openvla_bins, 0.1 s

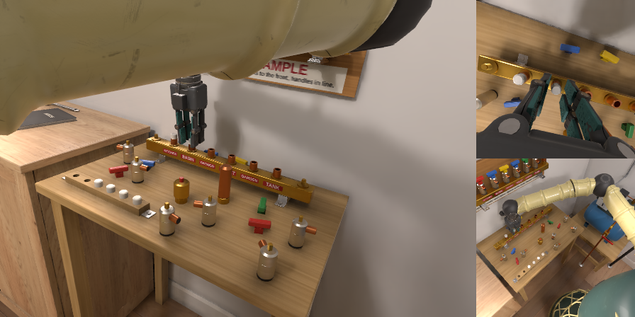R -129 -60 789, -3 87 50, 88 26 -40, 28. Camera 1131, 9 -91 -40

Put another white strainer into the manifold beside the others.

128 126 127 128 128 128 65
